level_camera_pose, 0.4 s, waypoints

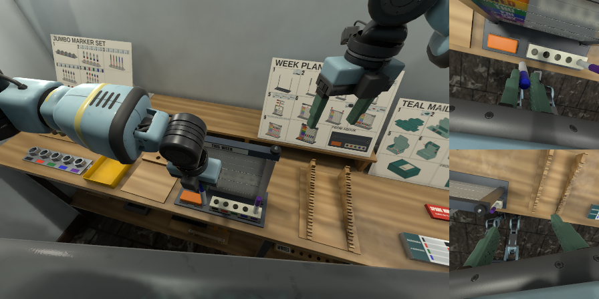R 226 245 305, 1 100 0, 99 -1 14, 80. L -62 432 262, 4 99 16, 97 0 -26, 16. Base. Head 4 48. Camera 626, 0 74 67, 100 0 0
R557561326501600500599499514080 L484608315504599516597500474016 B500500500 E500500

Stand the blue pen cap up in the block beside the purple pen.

L514609310504599516597500475000
